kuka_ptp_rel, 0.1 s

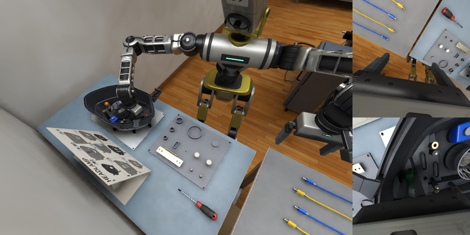R joints 52 84 -62 105 -96 81 40, 364 -433 102, 0 0 -100, -33 -94 0, 15. L joints 124 44 -103 87 -66 103 -138, 458 241 366, 0 0 -100, 0 -100 0, 110. Torso joints 393. Base. Camera 764 -15 836, -52 -23 -82, -32 94 -7

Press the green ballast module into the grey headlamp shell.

R: PTP_REL {A1 -0.21, A2 -0.22, A3 -0.15, A4 -0.34, A5 -0.14, A6 -0.31, A7 -0.12}
R: GRIP(0.0)
L: PTP_REL {A1 -0.07, A2 -0.18, A3 -0.02, A4 -0.21, A5 -0.01, A6 0.00, A7 -0.05}
